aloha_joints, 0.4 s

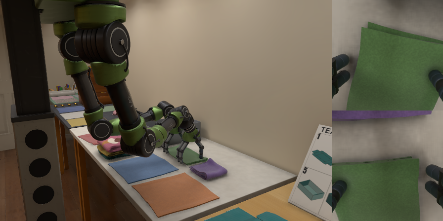R joints -33 18 83 -22 -71 -143, 554 48 22, -6 0 -100, -100 3 6, 102, tips 0 -62 145, 12 57 147, -12 57 147. L joints -4 7 98 -9 -69 -170, 560 213 22, -6 4 -100, 99 12 -5, 102, tips 0 63 145, 12 -57 147, -12 -57 147. Torso joints 624. Base. Camera -153 -1022 538, 47 86 -21, 88 -48 -3
[-0.062, 0.122, 1.707, -0.160, -1.202, -2.968, 0.81, 0.000, 0.063, 0.145, 0.012, -0.057, 0.147, -0.012, -0.057, 0.147, -0.578, 0.317, 1.445, -0.375, -1.237, -2.502, 0.81, 0.000, -0.062, 0.145, 0.012, 0.057, 0.147, -0.012, 0.057, 0.147, 0.624, 0.000, 0.000, 0.000]

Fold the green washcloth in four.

[-0.064, 0.117, 1.705, -0.162, -1.209, -2.967, 0.85, 0.000, 0.064, 0.146, 0.012, -0.060, 0.147, -0.012, -0.060, 0.147, -0.578, 0.310, 1.452, -0.366, -1.246, -2.503, 0.85, 0.000, -0.064, 0.146, 0.012, 0.060, 0.147, -0.012, 0.060, 0.147, 0.623, 0.000, 0.000, 0.000]
